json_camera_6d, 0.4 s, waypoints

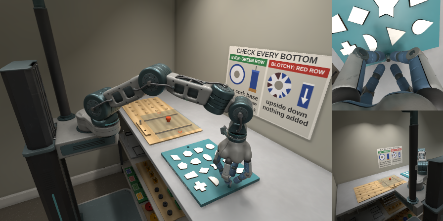R 231 237 691, 1 92 40, 80 23 -56, 25, tips 0 -21 157, 21 0 157, 0 22 158, -22 0 157. Base. Camera 558, -1 -92 -40
{"arm": {"position": [0.231, 0.237, 0.691], "rotation": [0.606, -0.324, 0.726, 0.796, 0.233, -0.559], "gripper": 0.025, "thumb": [0.000, -0.021, 0.157], "index": [0.021, 0.000, 0.157], "middle": [0.000, 0.022, 0.158], "ring": [-0.022, 0.000, 0.157]}, "base": [0.000, 0.000, 0.000]}

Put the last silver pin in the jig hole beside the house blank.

{"arm": {"position": [0.172, 0.166, 0.745], "rotation": [0.617, -0.320, 0.719, 0.786, 0.238, -0.570], "gripper": 0.028, "thumb": [0.000, -0.024, 0.157], "index": [0.023, 0.000, 0.157], "middle": [0.000, 0.023, 0.158], "ring": [-0.024, 0.000, 0.157]}, "base": [0.000, 0.000, 0.000]}
